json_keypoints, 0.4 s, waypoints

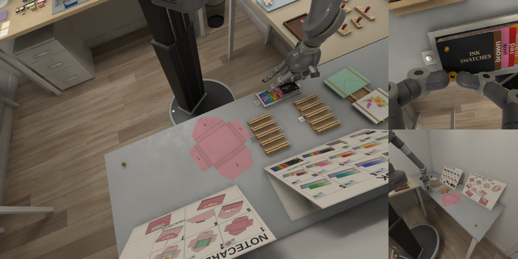R 536 42 840, 0 2 -100, -75 -66 -1, 7, tips 0 -17 158, 30 104 172, 0 14 161, -30 107 171. Base. Camera 562 -574 1516, -35 26 -90, 81 57 -16
{"arm": {"points": [535.9, 40.1, 960.1, 546.3, 51.2, 840.3, 525.7, 33.1, 840.0], "thumb": [0.0, -17.1, 157.7], "index": [30.3, 104.2, 171.7], "middle": [0.0, 13.7, 160.5], "ring": [-30.3, 107.4, 170.6]}, "base": [0.0, 0.0, 0.000]}

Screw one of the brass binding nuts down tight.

{"arm": {"points": [535.5, 44.1, 959.8, 545.6, 44.4, 839.8, 525.7, 46.7, 839.8], "thumb": [0.0, -15.1, 156.9], "index": [30.3, 104.1, 171.8], "middle": [0.0, 9.7, 158.5], "ring": [-30.3, 113.0, 166.3]}, "base": [0.2, 0.0, 0.000]}
